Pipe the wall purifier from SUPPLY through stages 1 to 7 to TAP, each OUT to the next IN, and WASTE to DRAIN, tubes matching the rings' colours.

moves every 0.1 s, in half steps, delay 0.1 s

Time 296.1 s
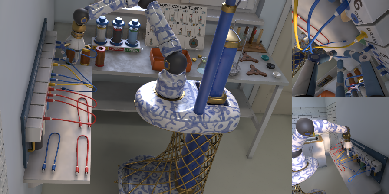C536 R446762660489599500459495591022t500481647i516509646m484510647e527681690

R520502577480536478500e506530536
R520502579478542487500e524524540
R522502579476548493500e535520543
R522502577476548495500e541520542
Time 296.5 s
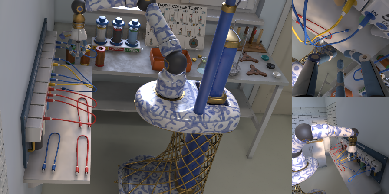C536 R450762677502599485487515598022t500481647i516509646m484510647e528688697

R521504573476548495500e538520540
R515512558476548495500e533522535
R509524539475548498500e530524532
R501540512475548498500e523528528
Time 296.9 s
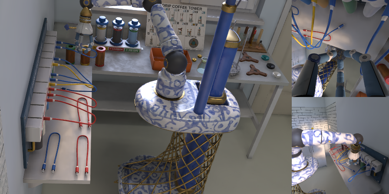C536 R454764690496595468522532592022t500481647i516509646m484510647e536692706

R495554489476546495500e516530525
R491570469481542496500e507530521
R487580460483534498500
R482592451487522499500
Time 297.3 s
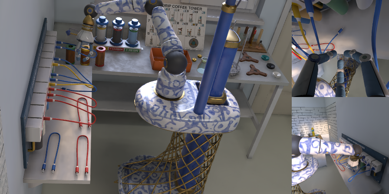C536 R452777686487588455551545574022t500481647i516509646m484510647e539698711

R480600447494514501500e471542507
R482592449e468542503
R486576456
R488556468
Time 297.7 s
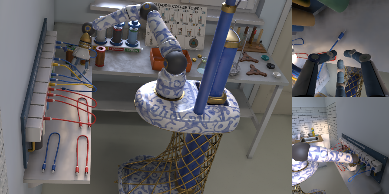C536 R448796676483586452557548567022t500481647i516509646m484510647e534707713

R493538479
R498518490500500500500
R499508494
hold
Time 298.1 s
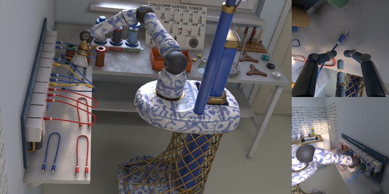C536 R447803672483586452557548567022t500481647i516509646m484510647e529711712

hold
R500500500
R494504493497502497500
R490508484494506491500
R486512476491508488500
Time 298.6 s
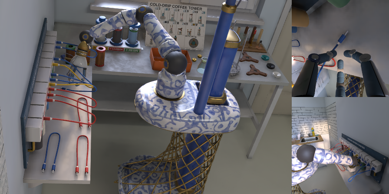C536 R446804671483586452558548566022t500481647i516509646m484510647e528712712

R485514473489510488500
R486516476492508492500
R492516481495504495500
R494516485497502497500
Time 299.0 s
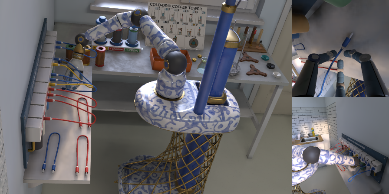C536 R443807666487584447566547559022t500481647i516509646m484510647e523716710

R498514490t500503500i498499500m502498500
R499510494t500504498i496498498m504497498
R499508494t500510496i489494495m512493494
Rt500502499i498499499m502499499
